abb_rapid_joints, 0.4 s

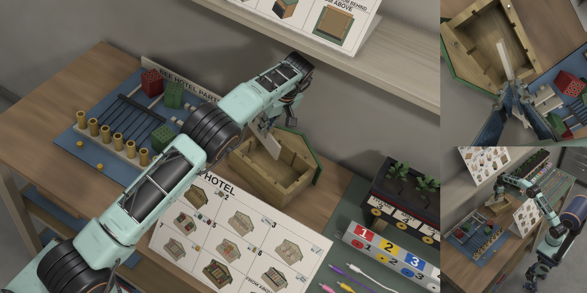R joints 15 58 13 49 0 70 -71, 714 -56 187, 9 18 -98, -89 46 0, 7. Torso joints 448. Base. Camera -166 -344 1201, 57 27 -78, 53 -84 9
MoveAbsJ [14.6,57.7,13.4,49.4,-0.5,69.7,-70.6], vmax, fine, tool0;
g_MoveTo 6.8;
Set_torso [447.6];
Set_base [0.0,0.0,0.0];

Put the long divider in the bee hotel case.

MoveAbsJ [19.9,66.3,15.4,37.4,-2.8,77.1,-89.3], vmax, fine, tool0;
g_MoveTo 0.0;
Set_base [-0.2,0.0,0.0];
